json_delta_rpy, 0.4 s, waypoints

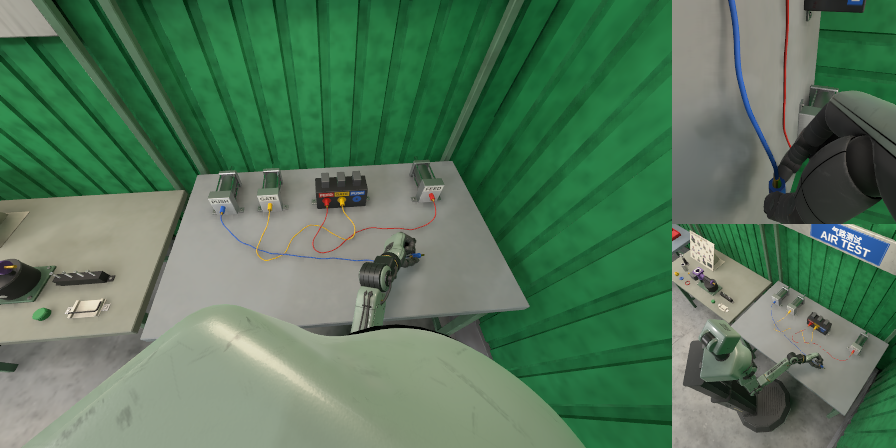R 557 135 43, 62 -53 -58, 64 77 0, 3, tips 19 40 148, 21 72 150, 8 53 82, -14 49 73. Base. Head 43 54. Camera 83 50 790, 42 40 -81, 68 -73 0

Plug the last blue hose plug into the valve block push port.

{"arm": {"position": {"x": -5.7, "y": 55.3, "z": 28.7}, "rotation": {"roll": -0.1, "pitch": 0.1, "yaw": 21.4}, "grip": 0.00, "thumb": {"thumb_x": 1.1, "thumb_y": 11.9, "thumb_z": -3.0}, "index": {"index_x": 1.6, "index_y": -11.5, "index_z": -3.9}, "middle": {"middle_x": 0.1, "middle_y": 0.1, "middle_z": -5.3}, "ring": {"ring_x": 0.0, "ring_y": 1.6, "ring_z": -4.0}}}
